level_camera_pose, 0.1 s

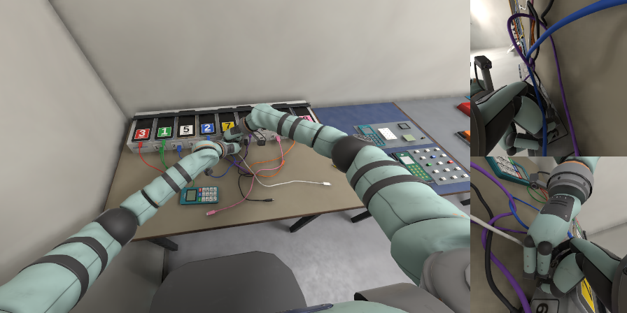R -11 549 456, -10 97 21, -99 -8 -11, 6, tips 15 25 91, 17 49 92, 6 38 53. L -6 550 446, -11 65 75, -99 0 -15, 0, tips 17 -33 89, 16 -46 89, 5 -37 59. Base. Head -9 46. Camera 1331, 2 81 58, 100 -2 0
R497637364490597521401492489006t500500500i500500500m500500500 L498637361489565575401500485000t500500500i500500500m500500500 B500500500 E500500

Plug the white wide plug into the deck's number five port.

R497638364490597521401492489000t502512495i500487492 L498638362488565575401500485001t499492496i501509497m500500497
